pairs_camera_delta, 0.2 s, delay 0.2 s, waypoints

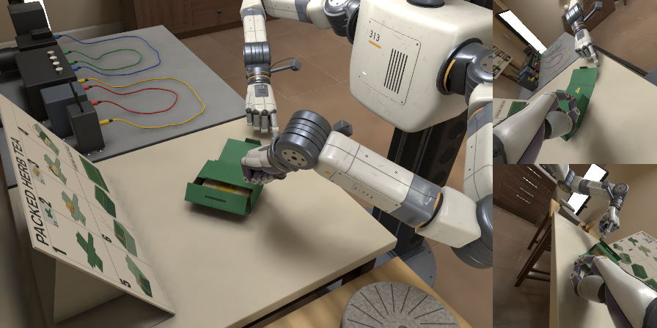R 55 -72 1146, 2 91 41, 8 41 -91, 0, tips 33 78 94, 28 110 121, 5 40 64, -10 37 59, -22 38 55. L 47 52 871, -1 78 63, 51 55 -66, 0, tips 33 -79 95, 29 -109 122, 6 -40 64, -10 -38 59, -22 -37 54. Base. Camera 1462, 1 -78 -63

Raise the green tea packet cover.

R: position x=-3 y=+4 z=-6 rotation rx=+0.1 ry=-0.1 rz=-0.1 thumb thumb_x=+0 thumb_y=-1 thumb_z=+0 index index_x=+0 index_y=+0 index_z=+0 middle middle_x=+0 middle_y=+0 middle_z=+0 ring ring_x=+0 ring_y=+0 ring_z=+0 little little_x=+0 little_y=+0 little_z=+0 | L: position x=-1 y=+14 z=+12 rotation rx=+0.0 ry=+0.0 rz=+0.0 index index_x=+0 index_y=+1 index_z=+1 middle middle_x=+0 middle_y=+0 middle_z=+1 ring ring_x=+0 ring_y=+0 ring_z=+1 little little_x=+0 little_y=+0 little_z=+1
